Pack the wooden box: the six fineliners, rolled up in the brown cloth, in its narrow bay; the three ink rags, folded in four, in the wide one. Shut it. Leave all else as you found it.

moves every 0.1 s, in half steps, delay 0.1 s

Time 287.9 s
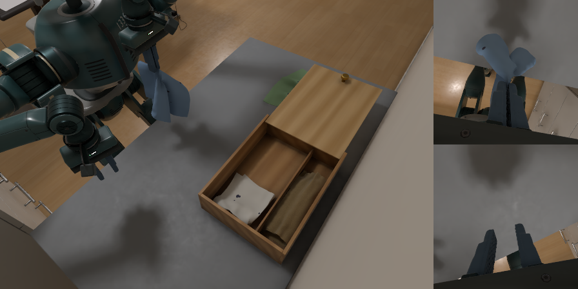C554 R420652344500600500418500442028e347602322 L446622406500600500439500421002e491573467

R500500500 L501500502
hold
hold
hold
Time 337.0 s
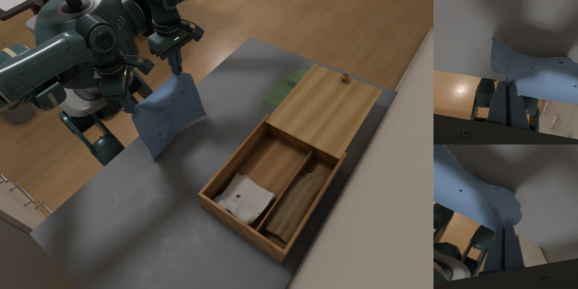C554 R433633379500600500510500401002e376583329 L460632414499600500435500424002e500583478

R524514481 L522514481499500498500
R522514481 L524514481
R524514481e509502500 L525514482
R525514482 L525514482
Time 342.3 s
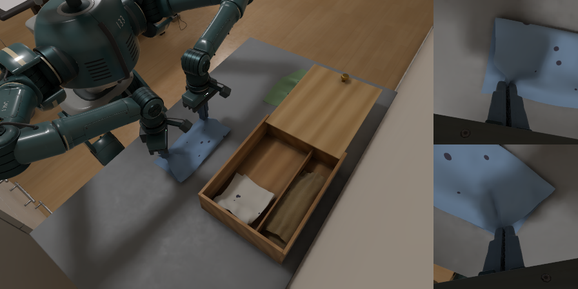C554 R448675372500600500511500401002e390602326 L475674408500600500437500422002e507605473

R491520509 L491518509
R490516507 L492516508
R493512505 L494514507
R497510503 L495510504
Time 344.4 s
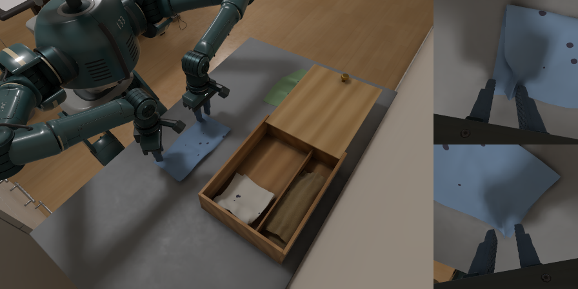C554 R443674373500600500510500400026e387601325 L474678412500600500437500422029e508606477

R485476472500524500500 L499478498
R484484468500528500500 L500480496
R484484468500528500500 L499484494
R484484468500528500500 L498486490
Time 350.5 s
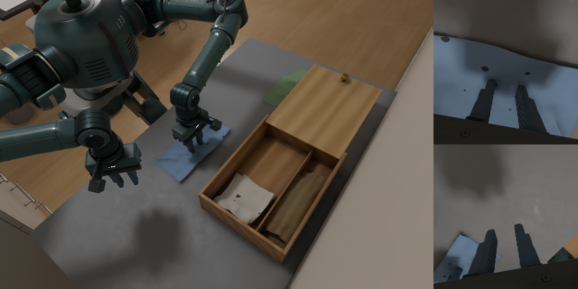C554 R432658340500600500402500482026e358597322 L468683384501600499438500421029e500610450

hold
L501508502500500500490
L501508502500500500490
L500508500500500500490
L500508500500500500490
L500508500500500500492
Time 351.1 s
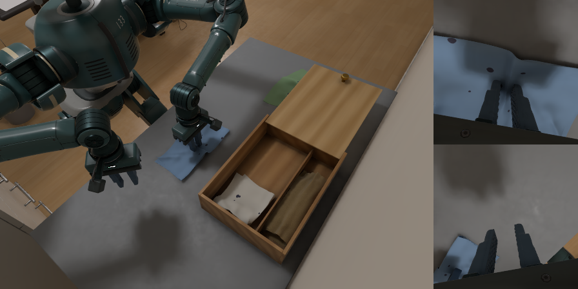C554 R432658340500600500402500482026e358597322 L468683384501600499438500422015e500610450

L501508502500500500495
hold
hold
hold
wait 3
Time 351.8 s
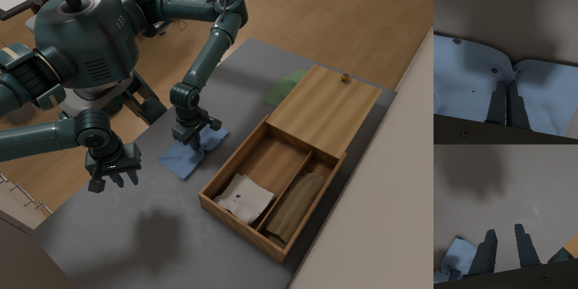C554 R432658340500600500402500482026e358597322 L468683384501600498438499422004e500610450

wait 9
L501510502
hold
L501508502502500499500
hold
hold
hold
hold
hold
L501510502
hold
L501508502
hold
hold
hold
L501510502
hold
L501508502
hold
hold
hold
hold
L501510502
hold
L501508502
hold
hold
hold
hold
L501510502
hold
L501508502
hold
hold
hold
hold
L501510502
hold
L501508502
hold
hold
hold
L500500500
L501498502
L501492502
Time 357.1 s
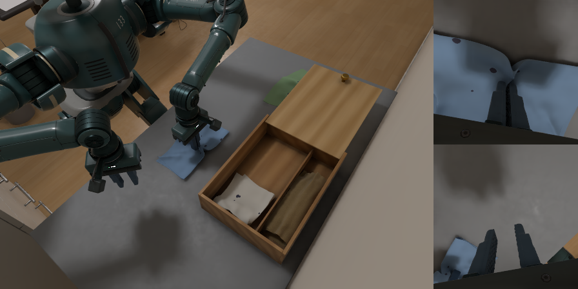C554 R432658339500600500402500482026e358597322 L468683384501600499438500422003e500610450

L501484502
L500480500
L500478500
L500478500
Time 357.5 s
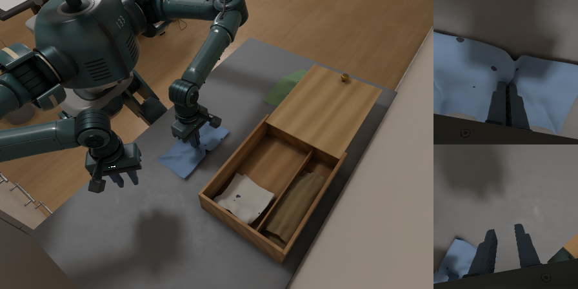C554 R432658339500600500402500482026e358597322 L468679384502600499438500422003e500608450

L500480500
L500480500
L500480500
L499482498
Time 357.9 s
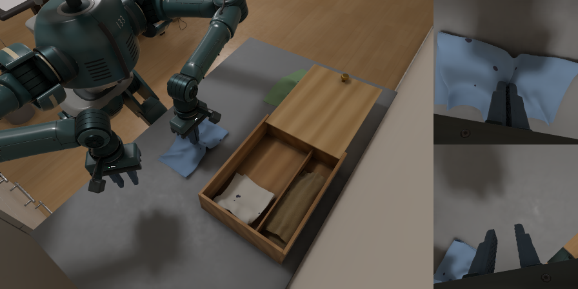C554 R432658339500600500402500482026e358597322 L468675384502600499438500422003e500606451

L501484497
L502488499
L501492502
hold
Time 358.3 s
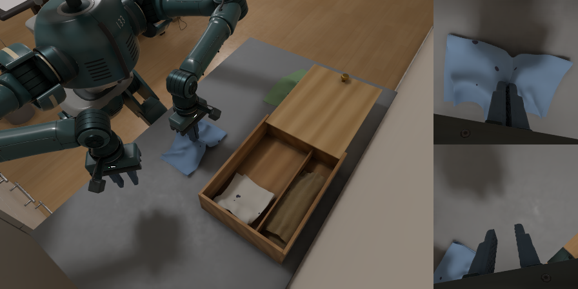C554 R432658339500600500402500482026e358597322 L468672384501600499438500422003e500604451

hold
hold
L499496498
L499488498
L502482499
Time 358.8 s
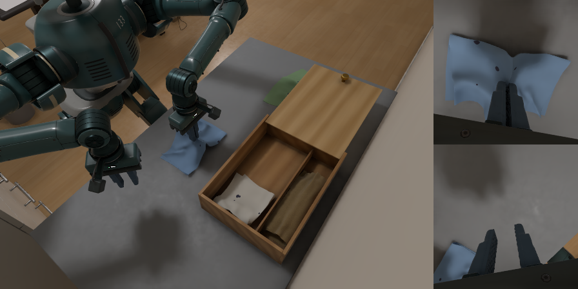C554 R432658339500600500402500482026e358597322 L468671384502600499438500422003e500604452

L502478499
L501474497
L499474498
L500476500
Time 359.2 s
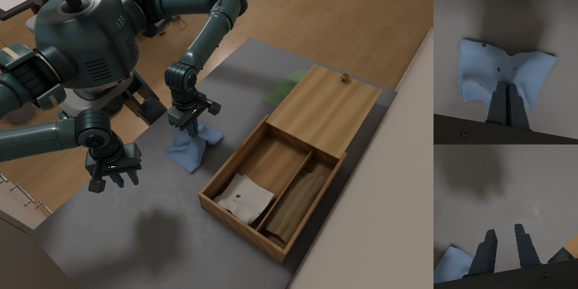C554 R432658339500600500402500482026e358597322 L469666384502600499438500422003e499602452

L502476499
L501474497
L501474497
L501474497
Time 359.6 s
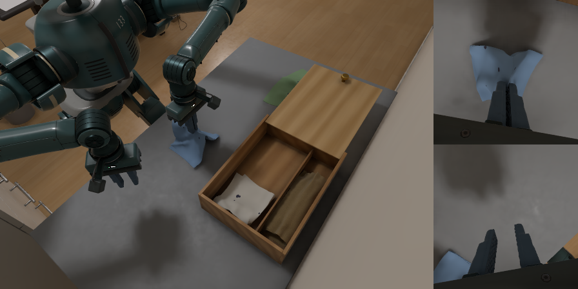C554 R432658339500600500402500482026e358597322 L469660384502600499438500422003e499599452

L501476497
L501476497
L501474497
L501474497
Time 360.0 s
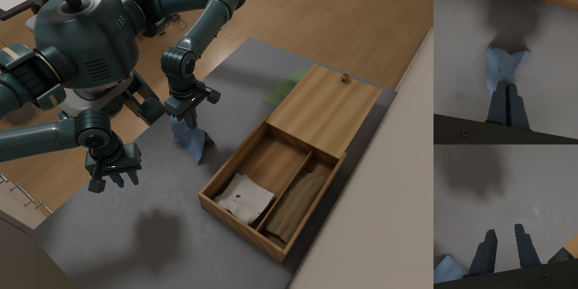C554 R432658339500600500402500482026e358597322 L469655383502600499438500422003e498597452

L501476497
L501476497
L501476497
L503478497
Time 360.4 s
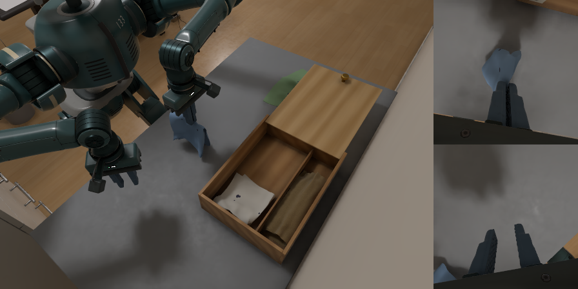C554 R432658339500600500402500482026e358597322 L469649383502600499438500422003e497595452

L503482497
L501486497
L500490500
hold
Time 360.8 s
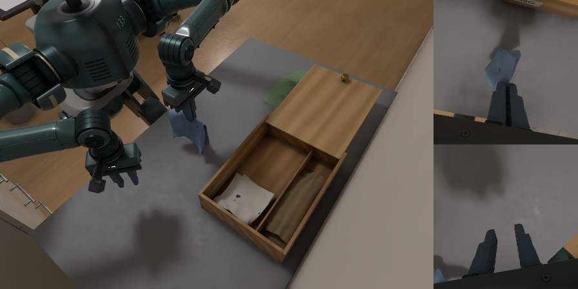C554 R432658339500600500402500482026e358597322 L469646382502600499438500422003e497593452

hold
hold
hold
hold
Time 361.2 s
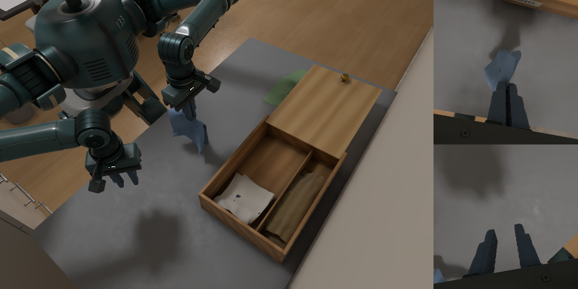C554 R432658339500600500402500482026e358597322 L469645382502600499438500422003e497593452

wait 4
L503494497498500501500
L506486493
L511480491498498501500
L512476488498498501500
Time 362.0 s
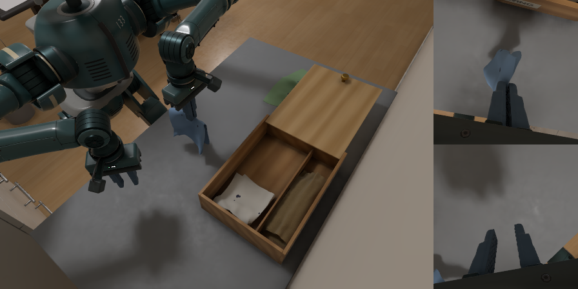C554 R432658339500600500402500482026e358597322 L470644382501600498438499422003e496592453

L514474487496500502500
L514472487496500502500
L514474487
L514474487496500502500
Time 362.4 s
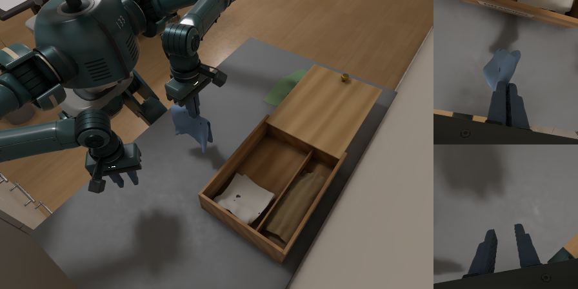C554 R432658339500600500402500482026e358597322 L473638379500600496438497421003e496591452

L515476485
L518478486496498502500
L519484483495498502500
L521486484495500502500
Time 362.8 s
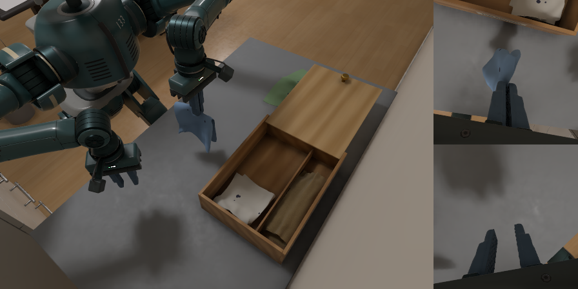C554 R432658339500600500402500482026e358597322 L476633376499600494439494421003e495590451

L522490481495500502500
L522492480493500503500
L523494479493500503500
L526496480493500503500
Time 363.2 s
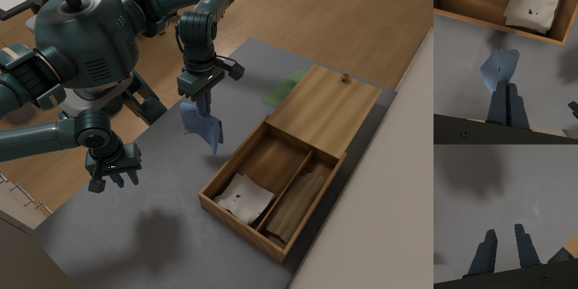C554 R432658339500600500402500482026e358597322 L481631372496599489439489421003e495591450

L524496481491500504500
L525496478491500504500
L526496480493498503500
L523496479493498503500
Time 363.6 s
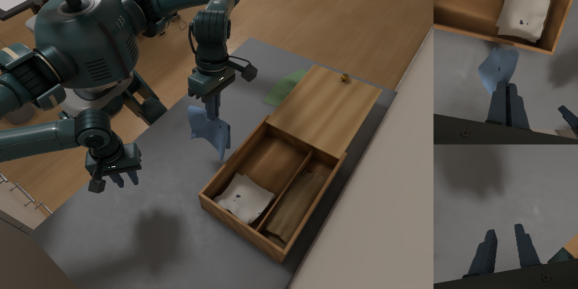C554 R432658340500600500402500482026e358597322 L486630367493598483440483422003e495592450

L525496478493500503500
L526496480493500503500
L526498480491500504500
L525498478491500504500
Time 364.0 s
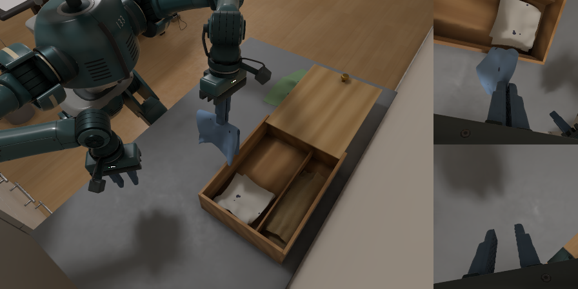C554 R432658339500600500402500482026e358597322 L492629363491597478441477423003e494594447

L523498479493500503500
L523498479493500503500
L526500480491498504500
L526502480491498504500
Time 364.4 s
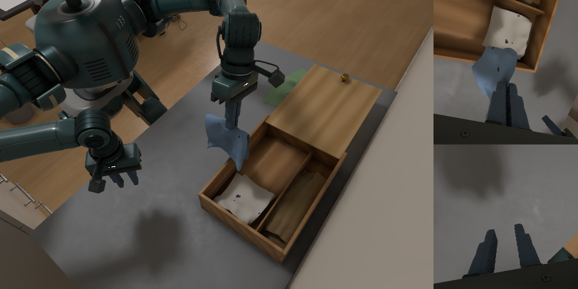C554 R432658339500600500402500482026e358597322 L497628358488595472441471424003e493596445

L526502480493500503500
L526500480493500503500
L525502478491500504500
L526502480491498504500
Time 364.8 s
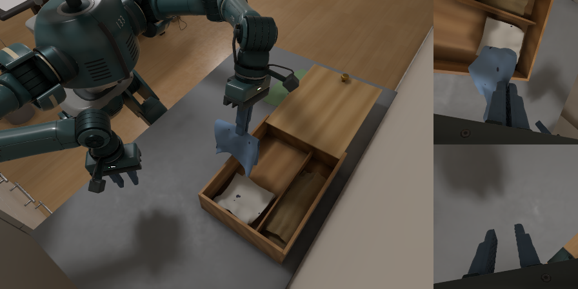C554 R432658339500600500402500482026e358597322 L503629354485593467443465426003e492598441

L524504481493498503500
L524504481493500503500
L522506480493500503500
L520508480493500503500
